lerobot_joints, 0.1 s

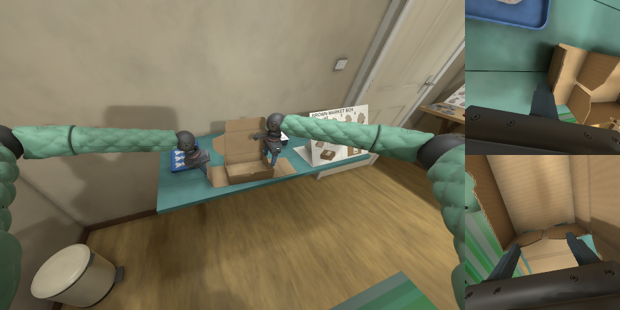R joints 85 40 -94 101 85 -84 -45, 783 -135 81, -1 0 -100, 96 28 -1, 81. L joints 90 54 -107 117 86 -57 79, 690 187 50, 9 -31 -94, 28 -90 33, 0. Torso joints 623. Base. Head 4 39. Camera 147 13 615, 77 6 -63, 8 -100 0
{"right_j1.pos": 84.7, "right_j2.pos": 39.6, "right_j3.pos": -93.6, "right_j4.pos": 100.7, "right_j5.pos": 85.0, "right_j6.pos": -83.9, "right_j7.pos": -45.0, "right_grip.pos": 74, "left_j1.pos": 90.2, "left_j2.pos": 54.4, "left_j3.pos": -106.6, "left_j4.pos": 116.7, "left_j5.pos": 86.1, "left_j6.pos": -56.6, "left_j7.pos": 78.7, "left_grip.pos": 0, "t1.pos": 622.9, "forward.pos": 0.0, "left.pos": 0.0, "turn_left.pos": 0.0, "pan.pos": 4.4, "tilt.pos": 38.8}

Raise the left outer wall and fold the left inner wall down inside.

{"right_j1.pos": 84.1, "right_j2.pos": 39.3, "right_j3.pos": -93.9, "right_j4.pos": 100.2, "right_j5.pos": 84.8, "right_j6.pos": -83.5, "right_j7.pos": -45.2, "right_grip.pos": 74, "left_j1.pos": 87.9, "left_j2.pos": 54.7, "left_j3.pos": -107.2, "left_j4.pos": 115.8, "left_j5.pos": 85.0, "left_j6.pos": -51.2, "left_j7.pos": 77.4, "left_grip.pos": 0, "t1.pos": 622.5, "forward.pos": 0.0, "left.pos": 0.1, "turn_left.pos": 0.0, "pan.pos": 4.4, "tilt.pos": 38.8}
